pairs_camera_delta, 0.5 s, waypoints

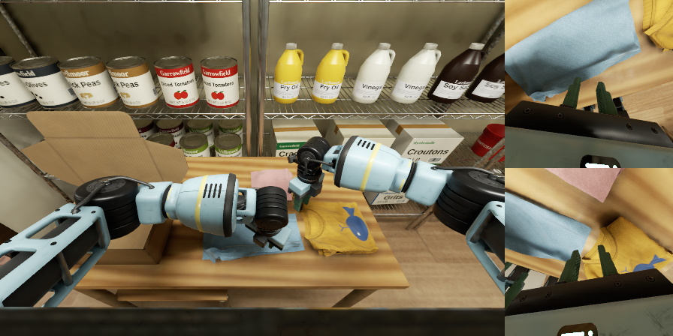R 165 120 653, 0 78 63, 78 -40 49, 33. L 39 211 569, 0 61 79, 83 44 -35, 30. Base. Head 0 44. Camera 1439, 0 -72 -69

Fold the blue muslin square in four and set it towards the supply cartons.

R: position x=-10 y=+4 z=+16 rotation rx=-5.0 ry=+18.7 rz=+12.8 | L: position x=+85 y=-4 z=+21 rotation rx=+1.5 ry=-13.7 rz=-17.9
